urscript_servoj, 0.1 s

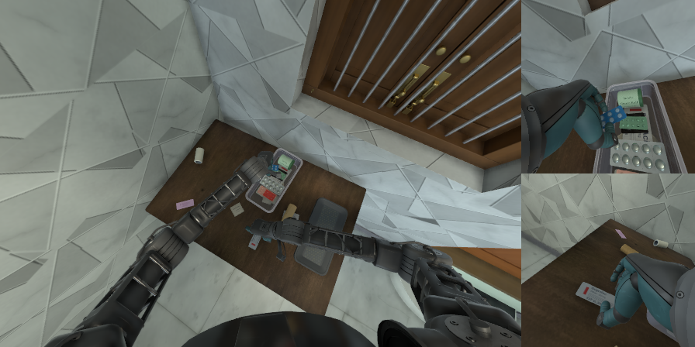R joints 13 40 -72 114 28 -43 15, 239 2 805, -19 10 -98, 52 85 -2, 27, tips 16 17 107, 16 76 107, 6 43 74, -10 40 66. L joints 30 8 -57 81 13 -58 47, 527 -85 868, -7 -20 -98, -97 24 2, 14, tips 17 -26 106, 18 -66 108, 6 -43 68, -10 -41 61. Torso joints 466. Base. Head -6 69. Camera 216 -6 1605, 36 -4 -93, -10 -99 0
servoj([0.2301, 0.6925, -1.2634, 1.9965, 0.4808, -0.7453, 0.2608]) # right
rq_move(182) # right
set_thumb([0.016, 0.017, 0.107]) # right
set_index([0.016, 0.076, 0.107]) # right
set_middle([0.006, 0.043, 0.074]) # right
set_ring([-0.010, 0.040, 0.066]) # right
servoj([0.5311, 0.1360, -0.9916, 1.4160, 0.2299, -1.0166, 0.8279]) # left
rq_move(218) # left
set_thumb([0.017, -0.026, 0.106]) # left
set_index([0.018, -0.066, 0.108]) # left
set_middle([0.006, -0.043, 0.068]) # left
set_ring([-0.010, -0.041, 0.061]) # left
set_torso([0.466])
set_base([0.000, 0.000, 0.0000])
set_head([-0.1014, 1.1983])

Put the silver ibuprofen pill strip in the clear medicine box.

set_middle([0.006, 0.043, 0.075]) # right
set_ring([-0.010, 0.040, 0.067]) # right
servoj([0.6130, 0.1129, -1.0501, 1.3274, 0.4679, -0.9268, 0.5363]) # left
rq_move(225) # left
set_thumb([0.017, -0.027, 0.105]) # left
set_index([0.018, -0.062, 0.106]) # left
set_middle([0.006, -0.043, 0.069]) # left
set_base([0.000, 0.000, 0.0001])
set_head([-0.1021, 1.1972])
